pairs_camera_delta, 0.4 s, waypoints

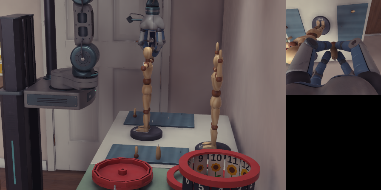R 37 -182 1829, -2 97 25, 82 -13 55, 21, tips 0 -19 157, 20 0 158, 0 21 157, -20 0 158. Base. Camera 631, 1 -97 -25

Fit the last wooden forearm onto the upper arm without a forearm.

position x=+0 y=+0 z=+0 grip=+10 thumb thumb_x=+0 thumb_y=-6 thumb_z=+0 index index_x=+5 index_y=+0 index_z=+0 middle middle_x=+0 middle_y=+5 middle_z=+0 ring ring_x=-5 ring_y=+0 ring_z=+0 | base forward=+0 left=+0 turn_left=+0.0
